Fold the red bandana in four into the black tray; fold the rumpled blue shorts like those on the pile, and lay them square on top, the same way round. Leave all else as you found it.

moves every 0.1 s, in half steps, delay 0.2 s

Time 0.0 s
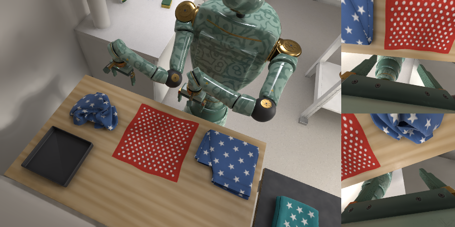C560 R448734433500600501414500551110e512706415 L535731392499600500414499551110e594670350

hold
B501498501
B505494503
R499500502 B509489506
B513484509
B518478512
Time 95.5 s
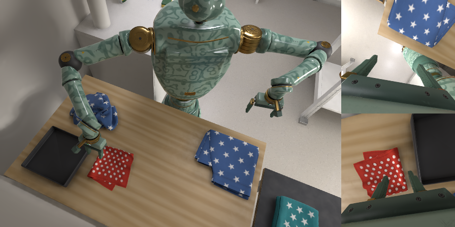C560 R420756330490597476405498532053e402678407 L617720376500600500402500520108e672664423

R496554489500492503500
R498550493
R499542494
R500532497
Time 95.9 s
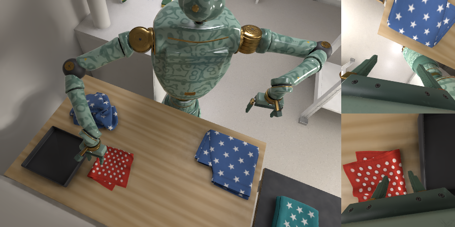C560 R419766328490597476404497528053e405684403 L617720376500600500402500520108e672664423

R500522500500500500492
R496510502
R496502502500500500487
R495500503
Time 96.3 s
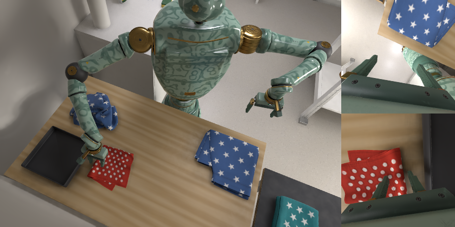C560 R419772327490597477404497528038e406686402 L617720376500600500402500520108e672664423

R493498502500500500493
R493498502
R493498502498500499493
R492500504
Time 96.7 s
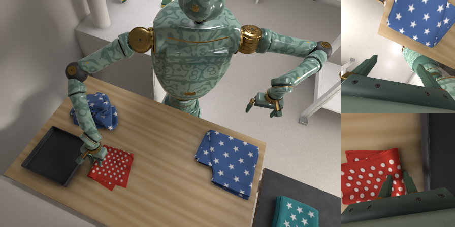C560 R418772328490597476404497528024e406686403 L617720376500600500402500520108e672664423

R492500504500500500493
R493498502
R493498502499500502492
R493498502
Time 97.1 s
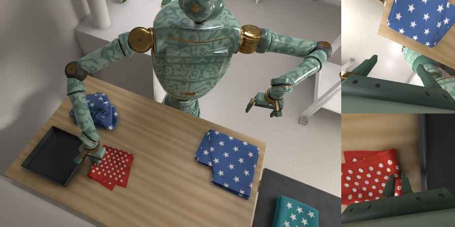C560 R416772328490597476404497528008e405686404 L617720376500600500402500520108e672664423

R493500502500500500495
R493500502
R495500503
R496498502
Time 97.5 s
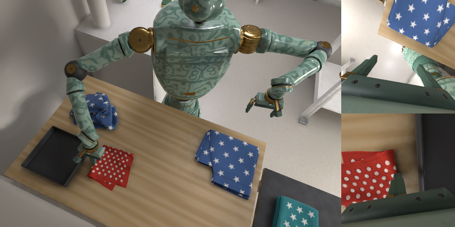C560 R415772329490597476404497528000e405685404 L617720376500600500402500520108e672664423

hold
hold
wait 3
R503500500
hold
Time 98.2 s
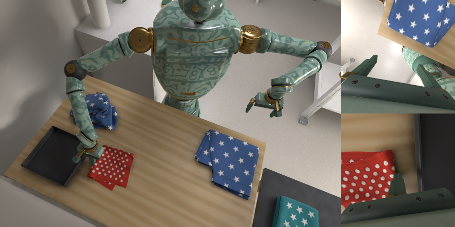C560 R414772329490597476404497528000e405685404 L617720376500600500402500520108e672664423

hold
R500498500
hold
R500496500500500500514
R502486501
R507474501500500500532
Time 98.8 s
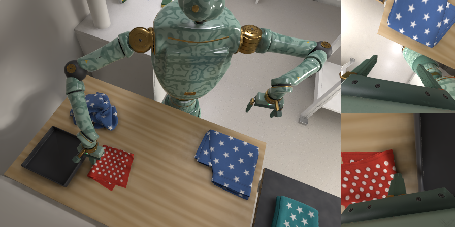C560 R415772329490597476404497528012e405685404 L617720376500600500402500520108e672664423

R516474500
R520482500500500500507
R520496500
R513510500
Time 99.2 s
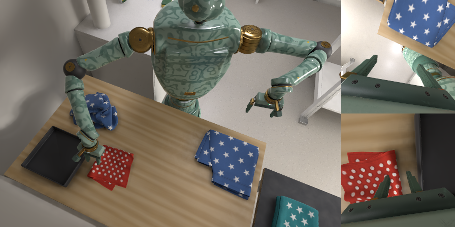C560 R417767329490597476404497528050e404683405 L617720376500600500402500520108e672664423

R506522502
R502528501
R502524501
R500516500
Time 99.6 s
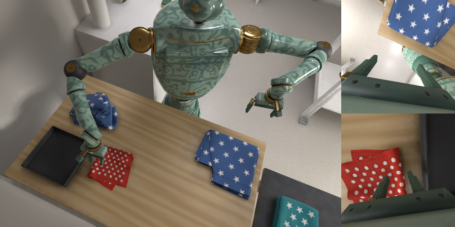C560 R419770329490597476404497528050e405686404 L617720376500600500402500520108e672664423

hold
hold
hold
R503500500500500500493
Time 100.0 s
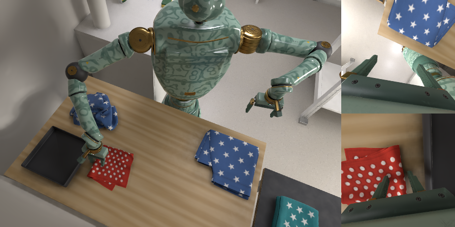C560 R419773329490597476404497528050e406687403 L617720376500600500402500520108e672664423

R506500499500500500486
R507500498
R507500498500500500492
R506500499
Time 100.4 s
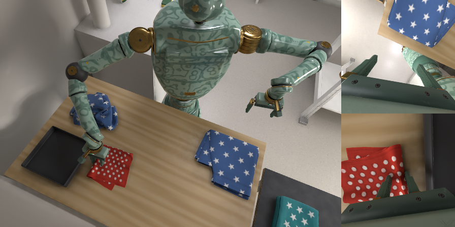C560 R420773328490597476404497528036e406687403 L617720376500600500402500520108e672664423

R506500499500500500493
R507500498
R507500498500500500493
R506500499
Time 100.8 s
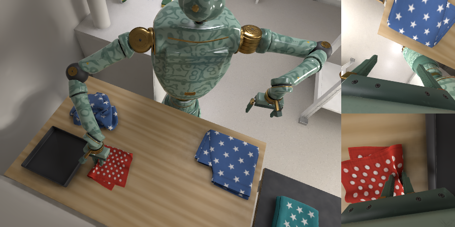C560 R421773328490597476404497528021e406687402 L617720376500600500402500520108e672664423

R506500499500500500494
R507500498
R507500498500500500495
R506500499
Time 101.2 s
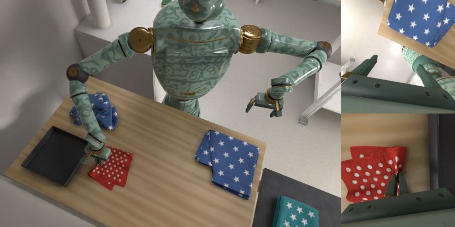C560 R423773328490597476404497528007e407688402 L617720376500600500402500520108e672664423

R506500499
hold
hold
hold
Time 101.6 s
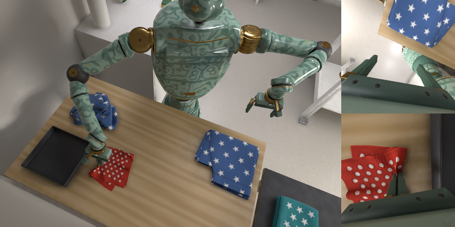C560 R424773327490597476404497528002e407688401 L617720376500600500402500520108e672664423

R492498497499500502500
R484496495498498503500
R476492491496496502500
R472488490496496502500
R469486491496498502500
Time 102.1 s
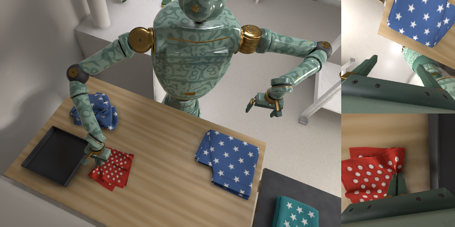C560 R421772326489596474404496526002e406688402 L617720376500600500402500520108e672664423

R471486492
R471486492497500500500
R472486493497502500500
R472484493
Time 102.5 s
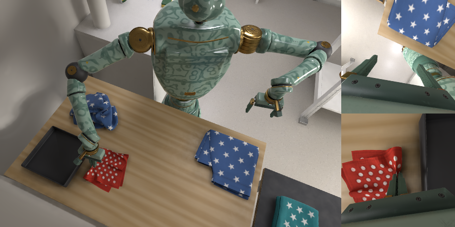C560 R414769324489595472403496526002e405686403 L617720376500600500402500520108e672664423

R472482493499502502500
R471482495499502502500
R472484496497502500500
R475484496497502500500
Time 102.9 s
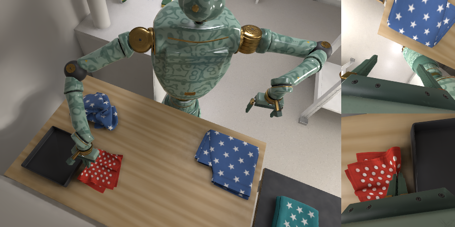C560 R408766323488595471404496527002e405684404 L617720376500600500402500520108e672664423

R480486497
R484488498
R488492499
hold
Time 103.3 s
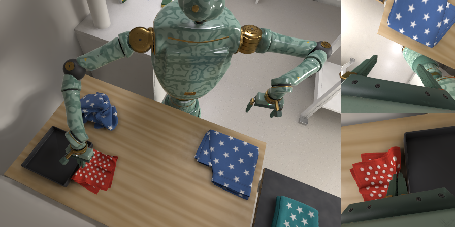C560 R404763322487595470404496528002e404683404 L617720376500600500402500520108e672664423

R499498502
hold
R500498500
hold
R492494504497502500500
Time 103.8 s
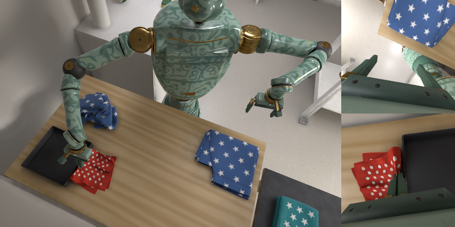C560 R403763322487595470404496528002e404683405 L617720376500600500402500520108e672664423

R482488506
R471484508497502500500
R463484511496504499500
R460490515496504499500
R459496516494504501500
